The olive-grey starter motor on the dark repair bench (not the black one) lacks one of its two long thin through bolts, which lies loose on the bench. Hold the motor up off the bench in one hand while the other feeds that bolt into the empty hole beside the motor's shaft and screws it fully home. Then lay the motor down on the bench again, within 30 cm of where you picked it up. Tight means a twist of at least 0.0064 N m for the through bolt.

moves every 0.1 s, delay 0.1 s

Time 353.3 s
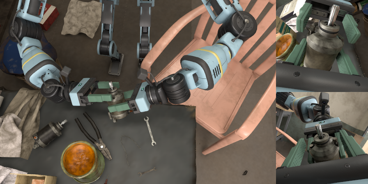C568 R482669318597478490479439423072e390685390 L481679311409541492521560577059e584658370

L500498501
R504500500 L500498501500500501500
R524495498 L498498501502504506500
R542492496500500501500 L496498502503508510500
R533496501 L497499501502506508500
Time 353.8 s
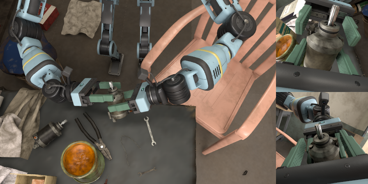C568 R486668318597478490479439423072e392684388 L481679311408538495520560577059e584660370

R507504506 L499498500500502504500
R476510510
R455511506500501500500
R464506500
R488497495
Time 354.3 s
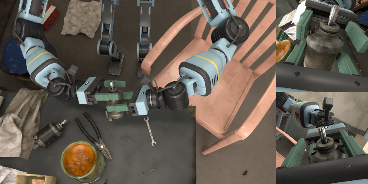C568 R482670319597479490479439423072e389686391 L480679312405532501521560577059e581664370

R523491493
R545489495e528492483 L501498501
R535495501
R508503507
R476510509
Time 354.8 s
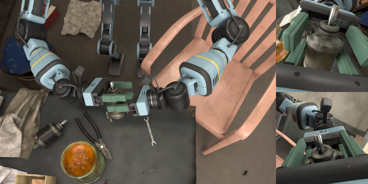C568 R494667318597479490479439423072e396684387 L480679312405531501520560577059e581664370

R456511506 L499498500
R463506500
R488497496
R523490493
R545489495
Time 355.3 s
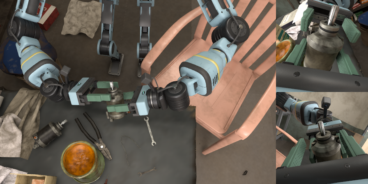C568 R482669318597479490479439423072e391685389 L480679312405531500520560577059e581664370

R535495501
R509503506
R476510508e480504510
R456511506
R464506501
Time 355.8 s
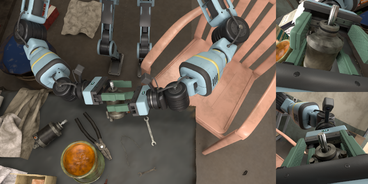C568 R487669319597479490479439424073e390685390 L480680312405532501521560577059e581664370

R489497496
R522490493
R544488495
R535495501
R509504506
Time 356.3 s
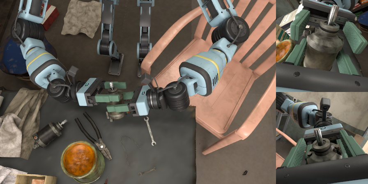C568 R493666317597479490479439423072e396684386 L480679312405531501520560577059e581664370

R476510508
R456511506
R464506501
R489497496e494494498
R523491493
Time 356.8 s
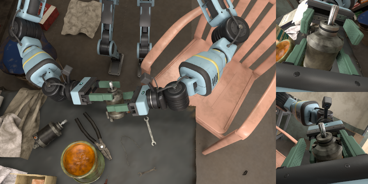C568 R481670319597479490479439423072e389685390 L480679312405532500520560577059e581664370

R544489494
R535495501
R508503507
R476510509
R456511506
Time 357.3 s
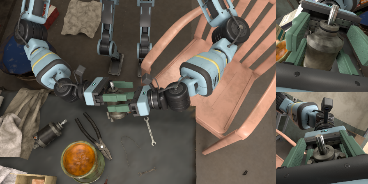C568 R493667318597479490479439423073e396684387 L480679312405531501521560577059e581664370

R464506500
R489497496
R523490493
R545489495e528492483
R535495501
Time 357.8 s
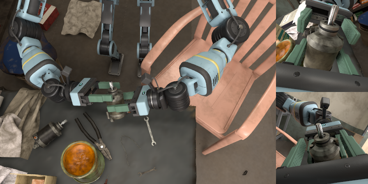C568 R485668318597479490479439423072e391685389 L480679312405531500520560577059e581664370

R508503506
R476509509
R456511506
R463506500
R489497496
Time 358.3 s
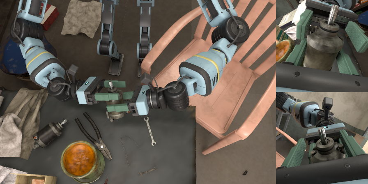C568 R484670319597479490479439423073e390685390 L480679312405532501521560577059e581664370

R523490493
R545489495
R535495501
R508503506
R477510509
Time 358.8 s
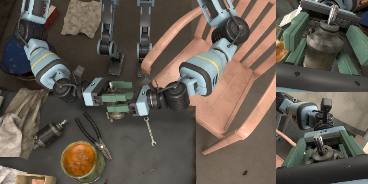C568 R493667317597479490479439423072e396684386 L480679312405531501520560577059e581664370

R456511506e470504515
R464506500e477499509
R488497495
R523490493
R545488495
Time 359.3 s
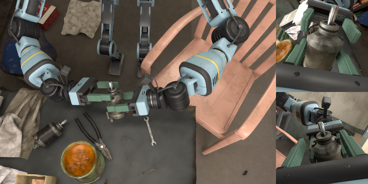C568 R481669318597479490479439423072e388685390 L480679312405532500520560577059e581664370

R536495501
R508504507
R476510509
R456510506
R464506500
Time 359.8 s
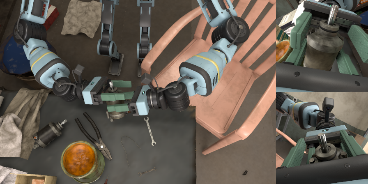C568 R487669319597479490479439423073e390686390 L480680312405532501521560577059e581665370

R489497496
R523490493e515492488
R545489495e528491483
R535495501
R509504507
